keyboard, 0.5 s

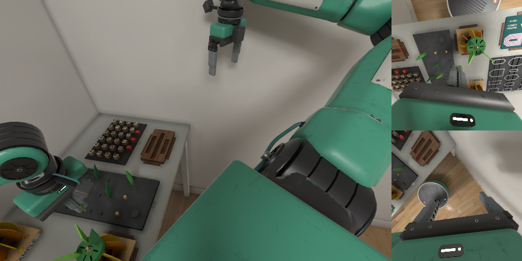R 91 253 546, 0 100 0, 67 0 74, 110. L -276 423 167, -1 100 0, -46 0 -89, 2. Base. Camera 656, 0 71 70, 100 0 0

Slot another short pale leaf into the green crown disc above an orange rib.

L> d32 f23 s90 e26 x2
